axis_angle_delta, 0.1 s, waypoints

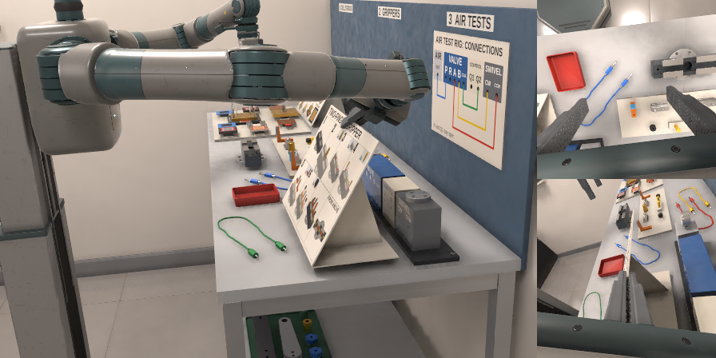R 682 -144 1131, -27 83 -50, 87 -2 -50, 3. L 509 351 1146, 0 0 -100, 0 100 0, 128. Base. Camera 312 -1476 1450, 12 94 -31, 99 -15 -6

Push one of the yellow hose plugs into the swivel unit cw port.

right position: -1.1 -1.5 2.4; rotation: -0.47 0.78 -0.41 0.2; gripper: 0.0
left position: -0.1 0.0 0.1; rotation: 0.24 -0.96 0.14 0.1
base: 0.0 0.0 0.0
